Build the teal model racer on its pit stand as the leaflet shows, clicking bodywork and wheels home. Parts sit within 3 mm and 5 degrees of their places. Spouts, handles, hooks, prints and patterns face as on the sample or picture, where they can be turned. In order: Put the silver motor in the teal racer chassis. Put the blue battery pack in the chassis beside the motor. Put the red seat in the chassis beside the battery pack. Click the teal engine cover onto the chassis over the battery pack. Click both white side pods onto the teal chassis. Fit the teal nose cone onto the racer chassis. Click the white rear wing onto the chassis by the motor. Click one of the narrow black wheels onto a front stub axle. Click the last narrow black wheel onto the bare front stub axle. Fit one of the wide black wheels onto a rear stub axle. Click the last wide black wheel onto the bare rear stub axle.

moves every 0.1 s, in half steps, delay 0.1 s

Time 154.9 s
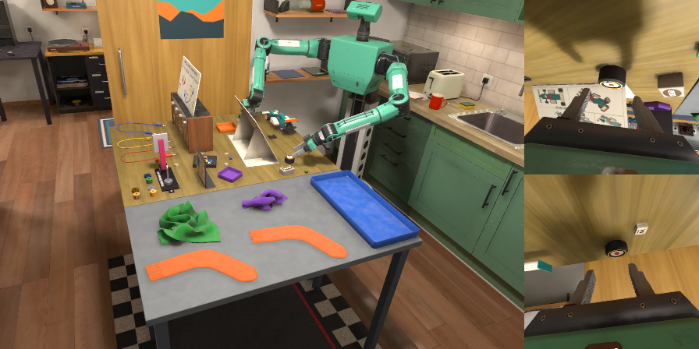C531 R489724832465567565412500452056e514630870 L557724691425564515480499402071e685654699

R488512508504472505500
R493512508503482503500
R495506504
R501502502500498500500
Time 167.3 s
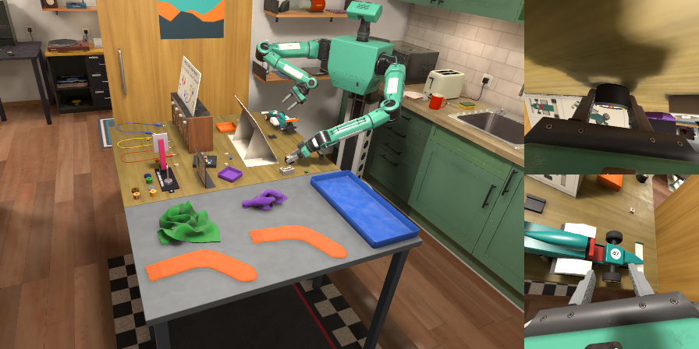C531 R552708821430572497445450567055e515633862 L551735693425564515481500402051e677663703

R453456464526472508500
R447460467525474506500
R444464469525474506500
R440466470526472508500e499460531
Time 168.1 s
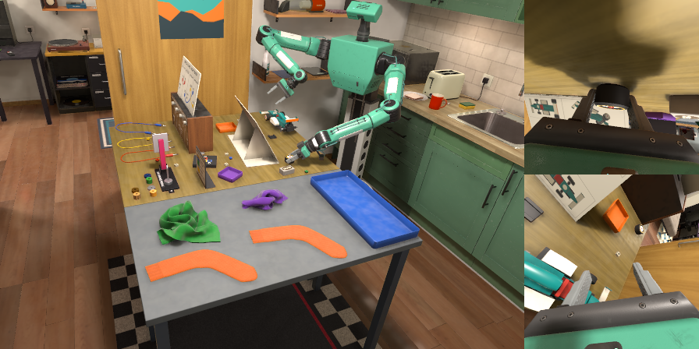C531 R528693807425566494434427517070e515611871 L551735693425564515481500402051e677663703

R432482481526472508500e497502537
R431486483526472508500e493526543
R430490486525472506500e495520537
R430492486525472506500e498508529
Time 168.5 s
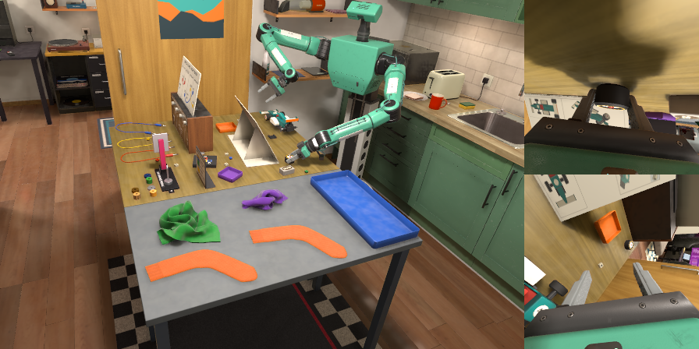C531 R511689802423564491438423486070e515611881 L551735693425564515481500402051e677663703

R431494488526472508500e498514525
R430496490526474508500e498514525
R430498490526474508500e497514523
R429502493526472508500e498518521
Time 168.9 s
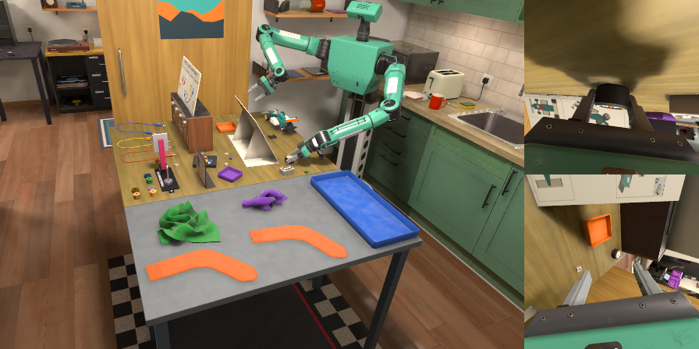C531 R495689799422562487447425460070e515613887 L551735693425564515481500402051e677663703

R429504495526472508500e498512521
R431506499525472506500e500518513
R431508499525472506500e499518516
R430512501526472508500
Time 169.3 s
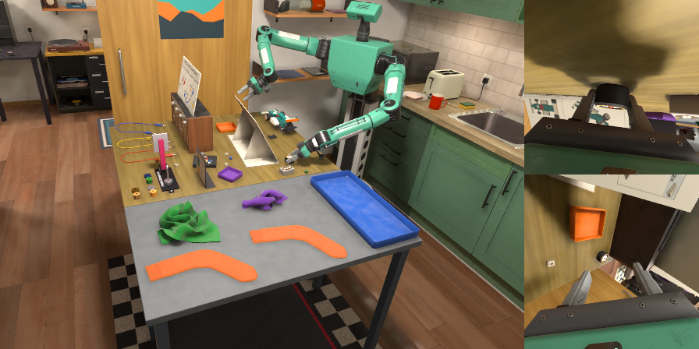C531 R481690798422561484460432439070e515616890 L550735693425564515481500402051e677663703

R432514505526474508500e499512507
R434518506526474508500e498520505
R436522510525472506500e498522505
R438526513525472506500e498526505
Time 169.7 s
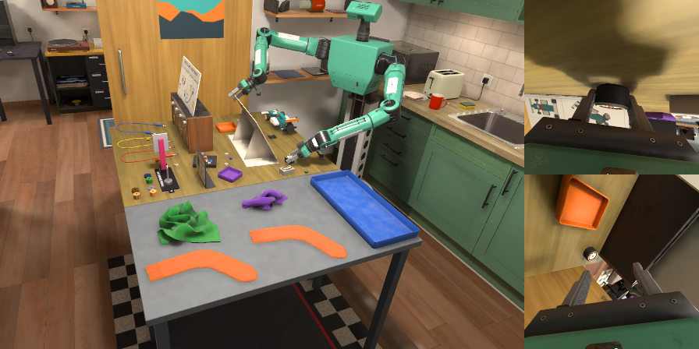C531 R464695798423560479480446418070e514620894 L550735693425564515481500402051e677663703

R439530517526474508500e498524501
R442534518526474508500e498526501
R446534521528472507500e498528501
R449538523525472506500e498520496
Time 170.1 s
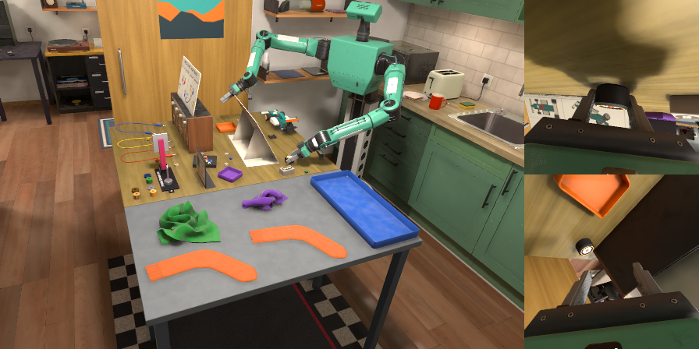C531 R452701801424561476497460408070e514624895 L550735693425564515481500402051e677663703

R452542524525474506500e497526495
R454544524526474508500e498532492
R456548524526474508500e500532491
R460550523525472506500e499534489
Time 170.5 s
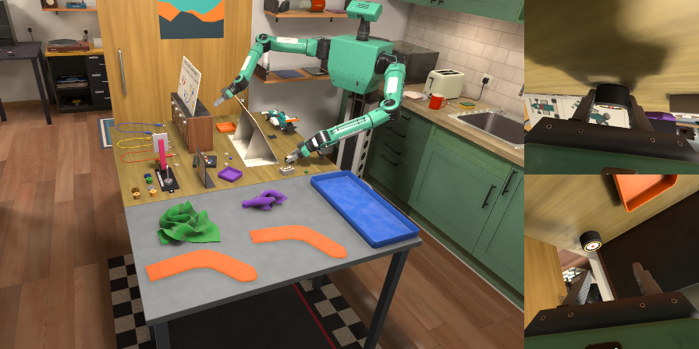C531 R441710806427562473518479404070e514629895 L550735693425564515481500402051e677663704

R463548521525474506500
R470546516520480506500e498528472
R478536506512488503500e500530476
R490522502505494502500e499528483
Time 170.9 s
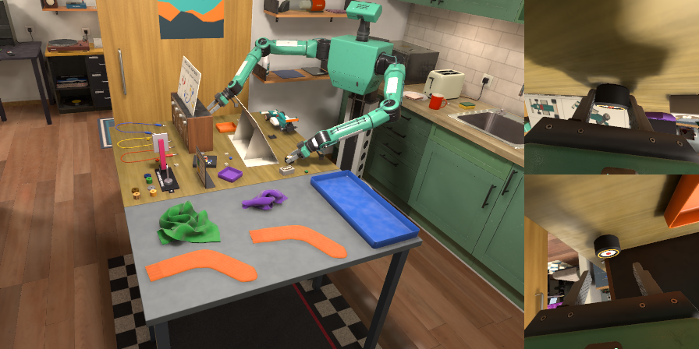C531 R431723811429564471537498407070e514637892 L550735693425564515481500402051e677663704

Re500512491
hold
hold
hold
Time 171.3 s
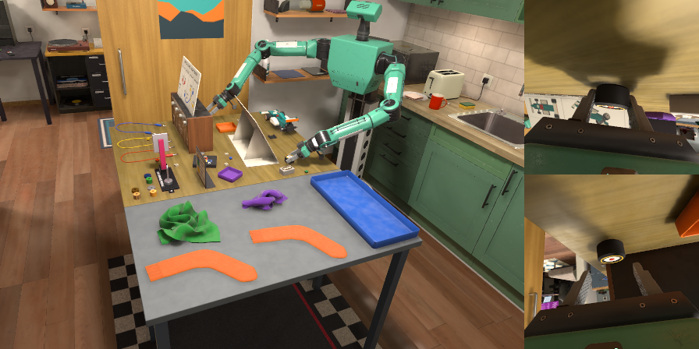C531 R430724811429564470538500408070e514638892 L550735693425564515481500402051e677663704

hold
R502496499
R504496498
hold
hold
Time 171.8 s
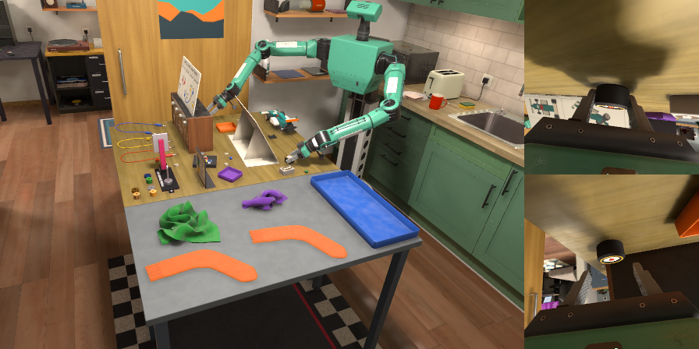C531 R430725810429564470538500408070e514638892 L550735693425564515481500402051e677663704

hold
L505478502
L510460502498502501500e507468486
L521452508491508500500e513460481
R503496501 L531454514486516498500e523460483
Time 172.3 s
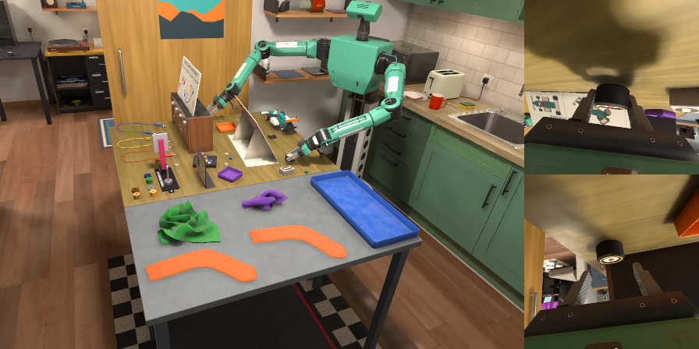C531 R430725810429564470538500408070e514638892 L551731694425564515481500402051e678659702

L539458524479522497500
L543464526474526496500
L545470530474526496500
L545472532474526496500
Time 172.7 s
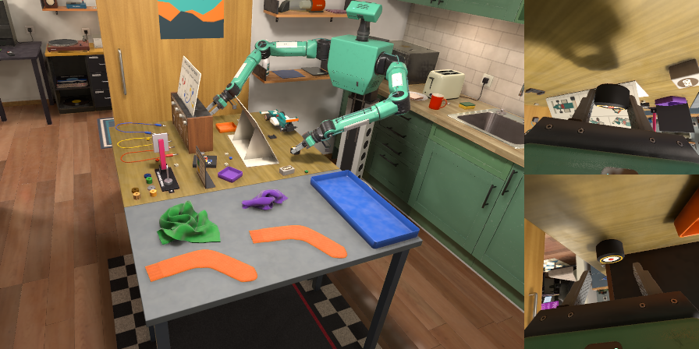C531 R430725810429564470538500408070e514638892 L559723698428568515466486407051e685649698

L544476535472526497500
L544478535472528497500e521464493
L544480537474528496500e517464494
L544480539474526496500e520464495
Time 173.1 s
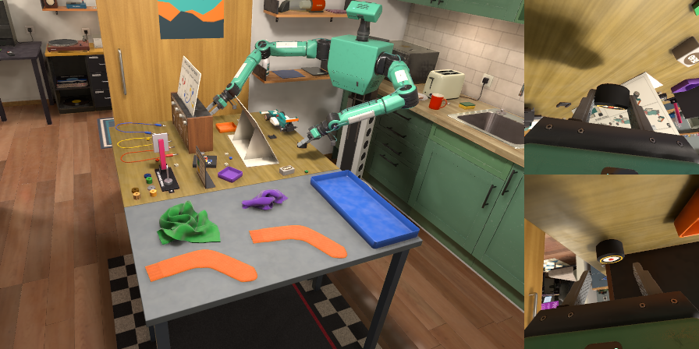C531 R430725810429564470538500408070e514638892 L569717705433573515447467422051e693638695

L543484542474526496500e516468497
L542486543474526496500e514470498
L539486546472528497500e510474498
L537488547472528497500e506474499
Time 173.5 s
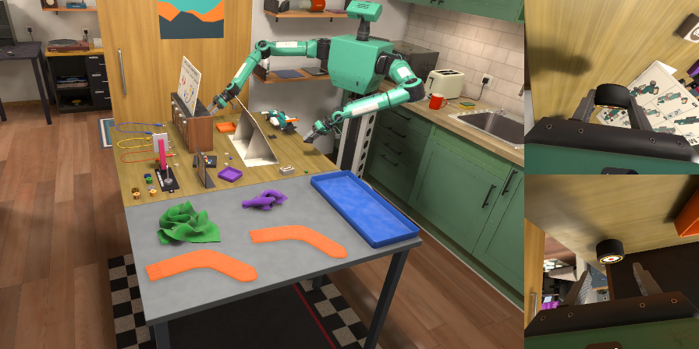C531 R430724810429564470538500408070e514638892 L577714713437576513434456439051e696632694

L535490548474526496500
L532492551474526496500
L530494552472526497500
L529494553472526497500
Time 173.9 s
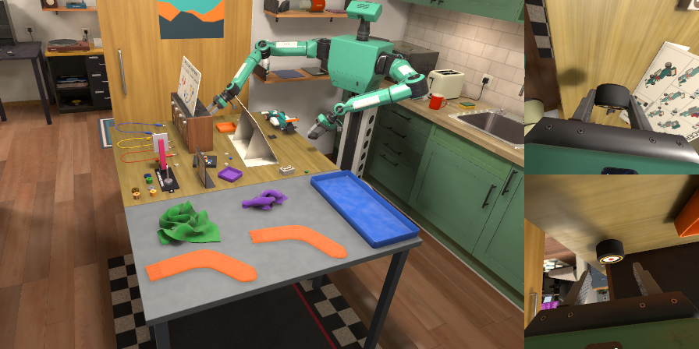C531 R430725810429564470538500408070e514638892 L585712724441580508422446467051e698627694

L525496555474526496500
L521498554474526496500
L519500555474528496500
L517500556472528497500
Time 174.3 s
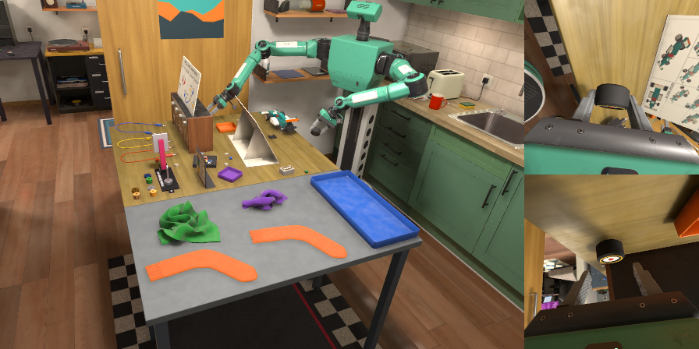C531 R430725810429564470538500408070e514638892 L589712734443582504418444491051e696626694

L512502556472526497500
L511504557474526496500e447494509
L508504556474526496500e441494511
L504506556472526497500e439494510
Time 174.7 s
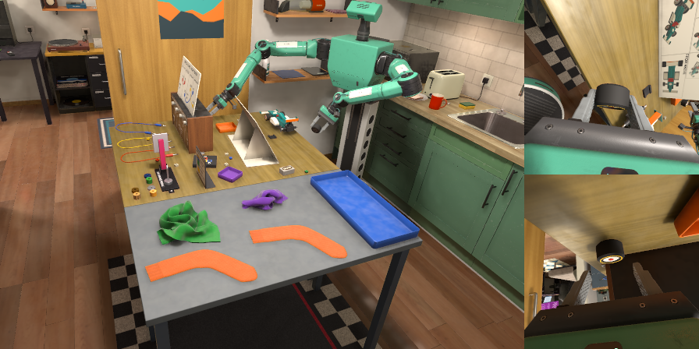C531 R430725810429564470538500408070e514639892 L592712746445584498418447519051e688626695

L502506556472526497500
L500510557472526497500
L495512557474526496500
L492512554474526496500
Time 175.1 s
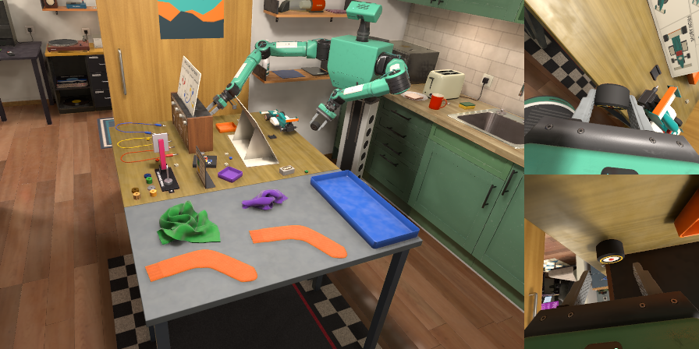C531 R430725810429564470538500408070e514639892 L592714758446584491423455545051e674625699

L489512553472528497500
L487514552472526497500
L483516550472526497500
L480516549473526499500
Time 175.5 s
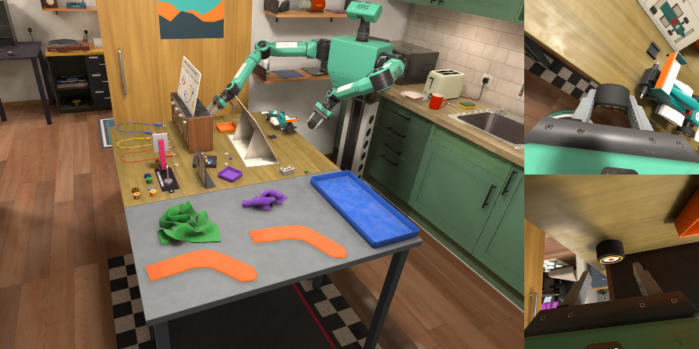C531 R430725810429564470538500408070e514639892 L590717770445583485434468568051e656625706

L477518546473526499500
L476522544472526497500
L470524540474526496500
L469526534474526496500
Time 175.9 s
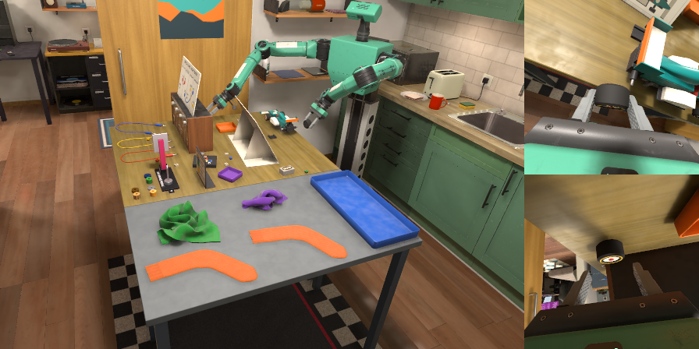C531 R430725810429564470538500408070e514639892 L584722780443580479448485584051e639626718

L471526522479520498500
L475526512487512500500e467504533
L486516502496506500500e485504516
hold
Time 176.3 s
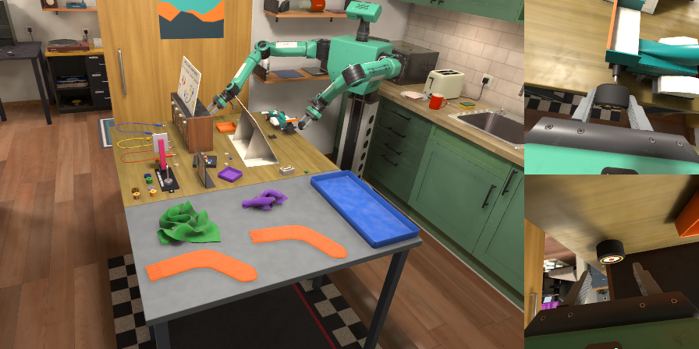C531 R430725810429564470538500408070e514638892 L577728785441577476461499592051e628628728

hold
hold
hold
hold
R499506498
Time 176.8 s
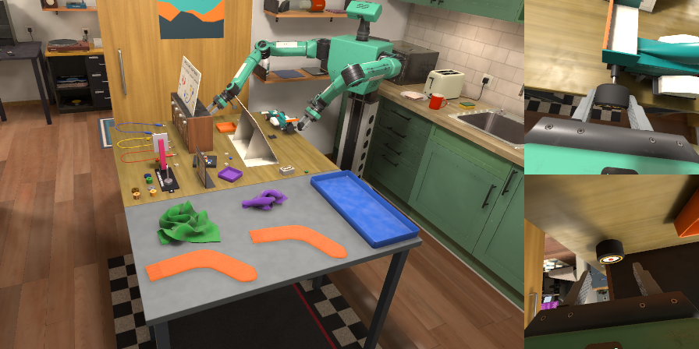C531 R430725810429564470538500408070e514638892 L577729785441577477462499593051e628628728

R494516496
R490524492
R485528491
R486530493
